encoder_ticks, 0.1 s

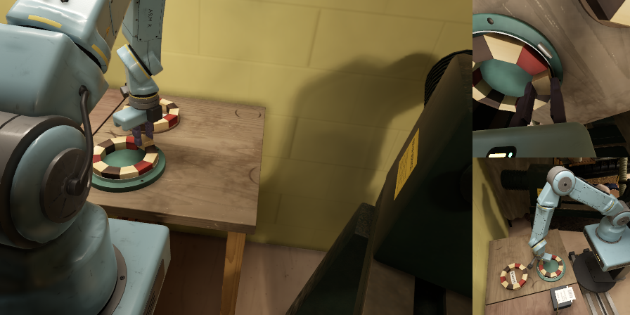R joints 6 52 16 111 -43 25 152, 535 47 52, 1 -1 -100, 87 -50 1, 24. Torso joints 481. Camera -157 -213 513, 81 4 -58, 11 -99 8
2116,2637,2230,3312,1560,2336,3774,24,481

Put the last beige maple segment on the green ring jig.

2111,2645,2223,3310,1560,2327,3779,0,481
